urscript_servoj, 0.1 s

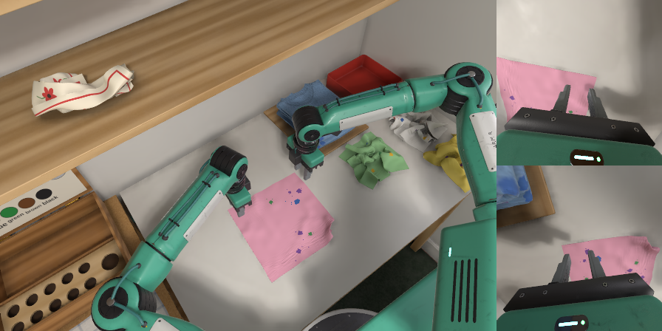R joints 106 33 -107 102 102 -79 -24, 575 -126 71, 0 1 -100, -100 0 0, 35. L joints 87 31 -82 99 89 -97 -23, 582 103 72, -1 0 -100, 100 -2 -1, 35. Torso joints 474. Base. Camera 134 279 938, 52 -26 -81, -53 -84 -7
servoj([1.8440, 0.5782, -1.8651, 1.7781, 1.7733, -1.3776, -0.4258]) # right
rq_move(175) # right
servoj([1.5192, 0.5343, -1.4386, 1.7286, 1.5470, -1.6877, -0.4022]) # left
rq_move(174) # left
set_torso([0.474])
set_base([0.000, 0.000, 0.0000])

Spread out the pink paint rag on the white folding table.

servoj([1.8317, 0.5635, -1.8693, 1.7385, 1.7632, -1.3788, -0.4183]) # right
servoj([1.5123, 0.5153, -1.4429, 1.6859, 1.5291, -1.6774, -0.4281]) # left
set_base([0.000, 0.000, 0.0005])
